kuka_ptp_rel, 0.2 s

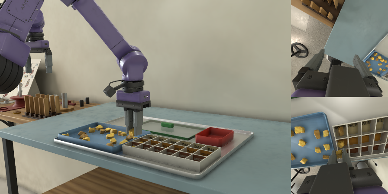R joints 154 7 -41 120 32 -44 -29, 350 -477 67, 0 1 -100, -29 -96 -1, 20. L joints 136 -9 28 57 16 -96 57, 586 38 230, 0 0 -100, 0 -100 0, 94. Torso joints 684. Base. Camera -494 -815 327, 93 33 -17, 33 -94 -3

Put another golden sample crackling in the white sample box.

R: PTP_REL {A1 -2.06, A2 4.03, A3 -1.71, A4 -4.52, A5 -0.95, A6 -0.62, A7 -1.11}
R: GRIP(18.4)
L: PTP_REL {A1 0.09, A2 0.09, A3 -0.01, A4 0.17, A5 -0.04, A6 0.10, A7 -0.08}
